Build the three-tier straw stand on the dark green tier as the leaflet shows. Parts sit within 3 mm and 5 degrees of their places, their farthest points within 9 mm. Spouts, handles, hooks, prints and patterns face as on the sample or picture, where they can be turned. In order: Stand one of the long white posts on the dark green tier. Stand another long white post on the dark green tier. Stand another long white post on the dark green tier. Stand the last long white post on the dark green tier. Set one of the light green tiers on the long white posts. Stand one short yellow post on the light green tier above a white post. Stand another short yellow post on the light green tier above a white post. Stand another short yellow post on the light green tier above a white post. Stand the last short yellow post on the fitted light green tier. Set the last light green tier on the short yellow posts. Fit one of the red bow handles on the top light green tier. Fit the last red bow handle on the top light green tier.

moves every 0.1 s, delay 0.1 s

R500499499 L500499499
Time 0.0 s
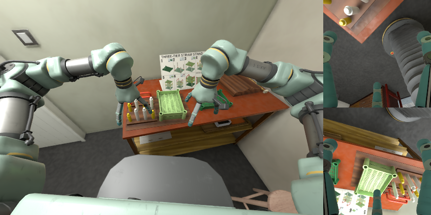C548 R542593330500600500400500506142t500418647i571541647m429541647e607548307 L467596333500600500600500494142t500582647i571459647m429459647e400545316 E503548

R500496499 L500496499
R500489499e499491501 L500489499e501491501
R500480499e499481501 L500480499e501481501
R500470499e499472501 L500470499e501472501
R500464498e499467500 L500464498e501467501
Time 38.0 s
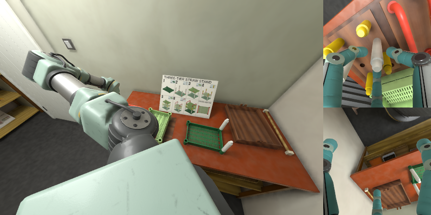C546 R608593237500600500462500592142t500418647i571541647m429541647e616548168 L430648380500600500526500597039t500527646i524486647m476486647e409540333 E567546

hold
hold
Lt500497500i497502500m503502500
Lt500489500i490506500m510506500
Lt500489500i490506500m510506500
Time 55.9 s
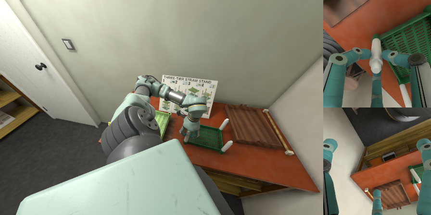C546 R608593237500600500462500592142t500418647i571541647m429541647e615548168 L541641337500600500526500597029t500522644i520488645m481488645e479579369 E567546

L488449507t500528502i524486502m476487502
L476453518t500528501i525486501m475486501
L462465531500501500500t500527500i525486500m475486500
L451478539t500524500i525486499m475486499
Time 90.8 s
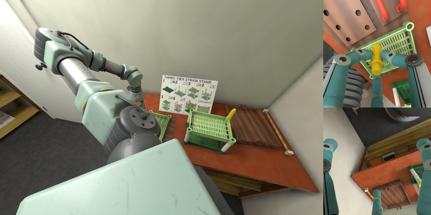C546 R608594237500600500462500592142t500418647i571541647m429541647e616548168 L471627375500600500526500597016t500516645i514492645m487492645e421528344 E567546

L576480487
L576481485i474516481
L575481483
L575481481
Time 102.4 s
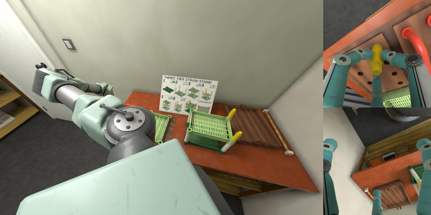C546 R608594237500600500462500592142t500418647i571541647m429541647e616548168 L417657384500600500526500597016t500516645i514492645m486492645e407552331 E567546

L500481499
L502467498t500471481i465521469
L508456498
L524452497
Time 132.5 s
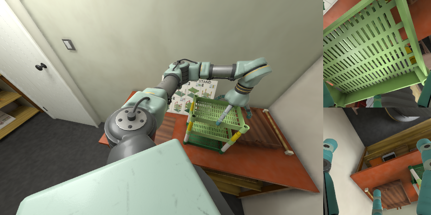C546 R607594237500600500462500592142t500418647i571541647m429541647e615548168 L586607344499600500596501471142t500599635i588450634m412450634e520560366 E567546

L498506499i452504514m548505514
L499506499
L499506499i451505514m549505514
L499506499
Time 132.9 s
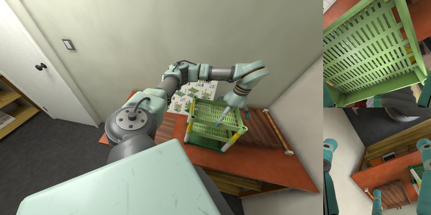C546 R607594237500600500462500592142t500418647i571541647m429541647e615548168 L585610344499600500596501471142t500599635i588449633m412450634e520562366 E567546

L499507499m550505514
L499507498i450506514
L499507498m551505514
L499507499
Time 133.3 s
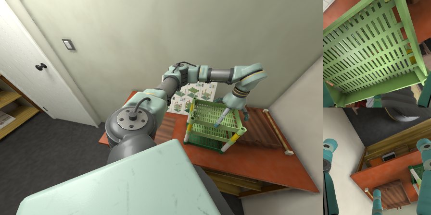C546 R607594237500600500462500592142t500418647i571541647m429541647e615548168 L585612344499600500596501471142t500599635i588449633m412450633e519563366 E567546

L499506499500500500500
L498506500m551505514
L498506500
L498507500m551505514
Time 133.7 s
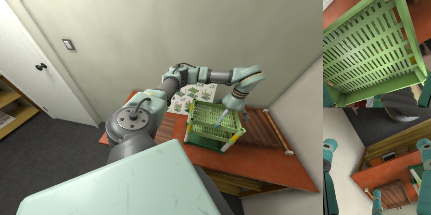C546 R607594237500600500462500592142t500418647i571541647m429541647e615548169 L585613345499600500596501471142t500599635i588449633m411449633e519564366 E567546

L499499500i449506514
L499499499
hold
L499499499
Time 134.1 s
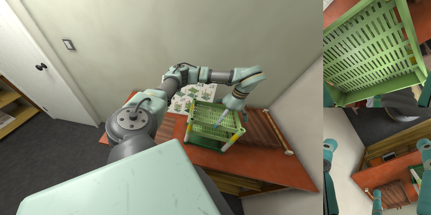C546 R608594237500600500462500592142t500418647i571541647m429541647e615548168 L585613344498600500596502471142t500599635i588449633m412449633e520564365 E567546

Lm551505514
hold
Li498501502m502501502
Lt500509493i507496496m493496496
Lt500510492i508495494m492495494
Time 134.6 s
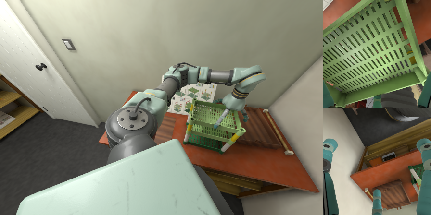C546 R607594237500600500462500592142t500418647i571541647m429541647e615548168 L585613344499600500596501471142t500601634i591448632m408448632e520564365 E567546

Lt500508493i507495494m493495494
Li502498498m498498498
Lm501500500
Li498501502m502501502
hold
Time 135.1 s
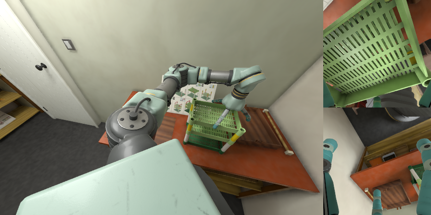C546 R607594237500600500462500592142t500418647i571541647m429541647e615548168 L585613344499600500596501471142t500609627i596444628m404444628e519564366 E567546

hold
L499497499
L499490499
L499482499
L499474499
L499471499
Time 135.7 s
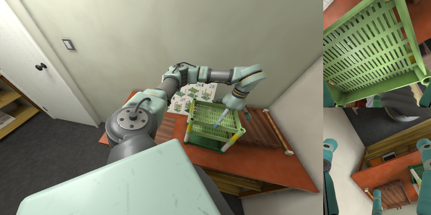C546 R607594237500600500462500592142t500418647i571541647m429541647e615548168 L585611344499600500596501471142t500609627i596444629m404445629e519562366 E567546

L499477498
hold
hold
hold
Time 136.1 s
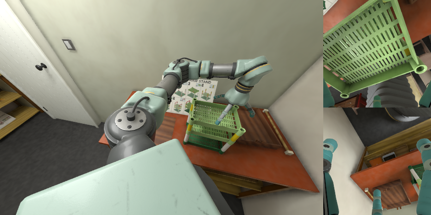C546 R607594237500600500462500592142t500418647i571541647m429541647e615548168 L585605344499600500596501471142t500609627i596444629m404445629e520558366 E567546

hold
hold
L499490499t500491508i491505506m509505506
L499480499t500488510i488507508m512507508
L497465500t500489509
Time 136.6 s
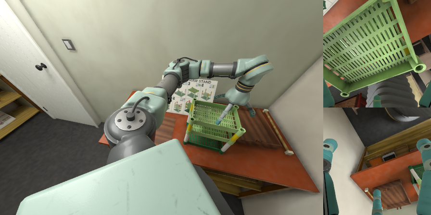C546 R607594237500600500462500592142t500418647i571541647m429541647e615548168 L585603344499600500596501471142t500602633i588449634m412449634e520557366 E567546

L491455502500498500500t500487510i491505507m509505507
L473456508500493500500t500488508i490506508m511506508
L454466514500487500500t500488508i490506508m510506508
L437482520500482500500t500489505i489506507m511506507
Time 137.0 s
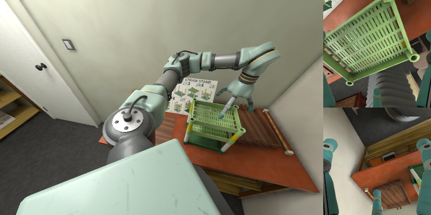C546 R607594237500600500462500592142t500418647i571541647m429541647e615548168 L582592346499600500597501474142t500589643i579454641m422455641e515550368 E567546

L429496523500480500500t500491502i489506504m510506504
L425507524500479500500t500493500i490506502m510506502
L425513524500479501500t500496500i490506501m510506501
L426516523500479501500t500498500i490506500m510506500
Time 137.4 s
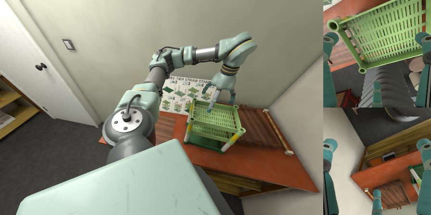C546 R607594237500600500462500592142t500418647i571541647m429541647e615548168 L561590353500600500600500495136t500577646i565462647m434462647e494551373 E567546

L427517522500479501500t500497500i490506500m510506500
L427517522500479500500t500491500i490506500m509505500
L426517523500478500500t500490500i490506500m510506500
L426517523501478500500t500490500i490506500m510506500
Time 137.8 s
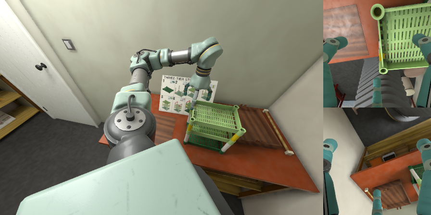C546 R608594237500600500462500592142t500418647i571541647m429541647e615548168 L536597361499600499598501520109t500568647i551470647m448470647e468553372 E567546

L426517523501479501500t500491500i490506500m510506500
L426517523501479501500t500491500i490506500m510506500
L426517523500479500500t500491500i490506500m510506500
L426516523500479500500t500491500i490506500m510506500
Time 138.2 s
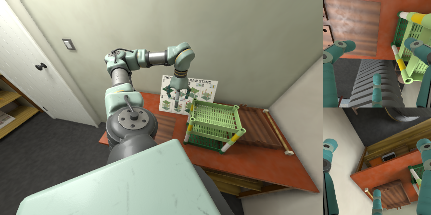C546 R608594237500600500462500592142t500418647i571541647m429541647e616548168 L517602368499600500592501539086t500558647i541476647m459476647e444548364 E567546

L426516523500479500500t500491500i490506500m511506500
L426517523500479500500t500491500i490506500m510506500
L426517523501478500500t500488500i495503500m505503500
L426517523501478500500t500488500i496502500m504502500e457494462
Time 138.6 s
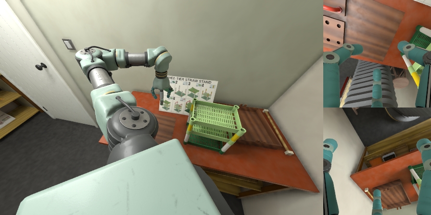C546 R608594237500600500462500592142t500418647i571541647m429541647e616548168 L495607376500600499581501558060t500546647i529483647m471483647e426543352 E567546

L426517523501479500500t500488500e462499464
L426518522500479500500t500497499i493504498m507504498
L427518522500479500500t500487496i481511492m519511492
L427521522501479500500t500496499i497502499m503502499
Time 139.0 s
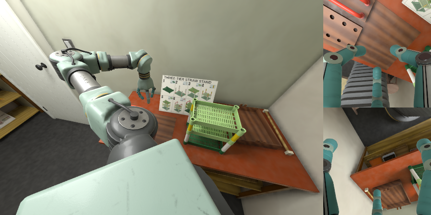C546 R608594237500600500462500592142t500418647i571541647m429541647e616548168 L470614384500600499564501577037t500533646i520488644m479488645e415543342 E567546

L428524522501479501500t500487497i491505496m510505496
L431530522501479501500t500503502i511494504m489494504e487514485
L437537520501479501500
L450544515501479500500
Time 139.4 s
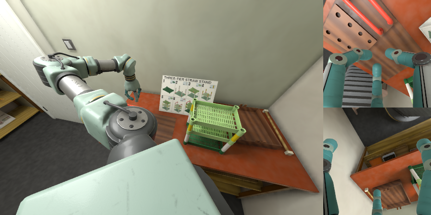C546 R608594237500600500462500592142t500418647i571541647m429541647e616548168 L451621390500600499547501588032t500527645i520489645m480489645e410546336 E567546

L464549510501479500500
L479545505501484500500
L490537502500489501500e504523505
L496523500
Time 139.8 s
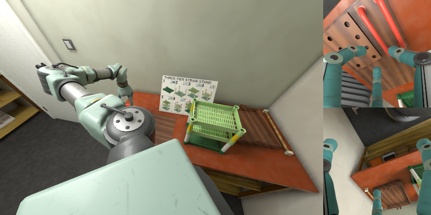C546 R608594237500600500462500592142t500418647i571541647m429541647e616549168 L440637394500600500528500596045t500531647i526485647m473485647e410554335 E567546

L499512499
hold
hold
hold
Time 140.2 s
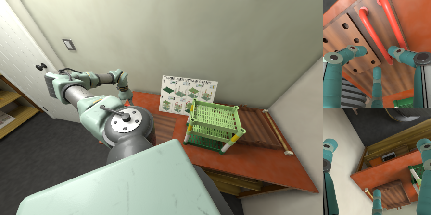C546 R608595237500600500462500592142t500418647i571541647m429541647e616549168 L440641394499600499526501597045t500531647i527485647m473485647e410556336 E567546

hold
L500505499501500499500
L500512500
L500523500
L499530500
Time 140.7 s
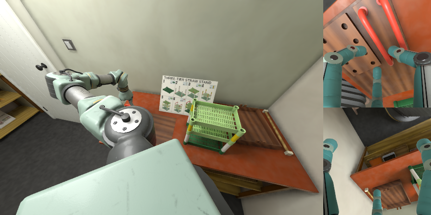C546 R608595237500600500462500592142t500418647i571541647m429541647e616549168 L440643394500600500526500597045t500531647i527485647m473485647e411558336 E567546

L500530500
L499526500
L500517499
hold
